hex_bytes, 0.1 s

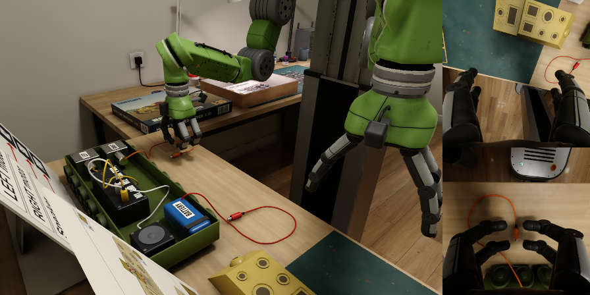R -112 388 762, 0 100 0, 65 0 -76, 22, tips 19 -20 129, 18 18 129, -18 18 129, -18 -18 129. L 203 252 340, 0 100 0, -78 0 62, 126, tips 18 74 147, 18 -74 147, -18 -74 147, -18 74 147. Base. Camera 420, 0 46 89, 100 0 0

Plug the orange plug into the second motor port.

8117FA83A800800800DC38008377F08007A37D48007A27D480085A7D3800800800800800800000800800800800800800800800800800800800800800800
